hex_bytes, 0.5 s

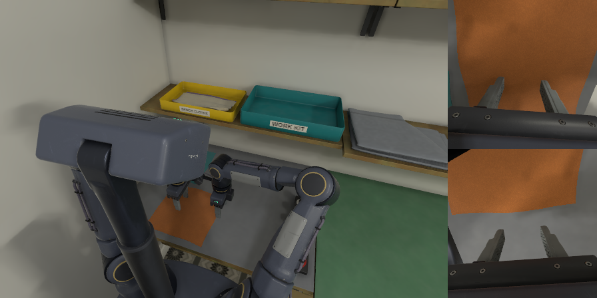R -3 754 574, 0 100 0, 33 0 94, 58. L -166 769 621, 1 100 0, -33 1 -95, 58. Base. Camera 819, 1 62 78, 100 -1 0

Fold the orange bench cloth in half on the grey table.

A1E7DD93880080080078C52B7E8883800800800790800800800
